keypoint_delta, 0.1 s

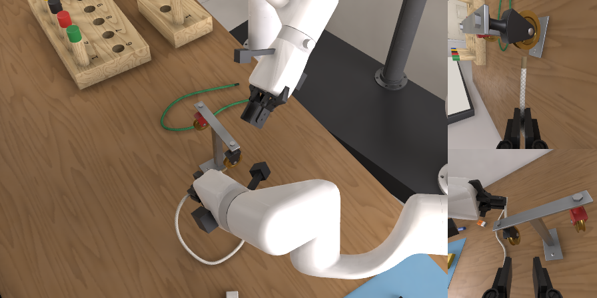R 39 783 699, -50 57 -65, -47 45 76, 26. L -70 807 525, -48 61 64, 42 79 -44, 5. Camera 916, -3 79 61, 100 3 0

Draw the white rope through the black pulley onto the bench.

R509499487499500499499500499 L490500516495493503500500498
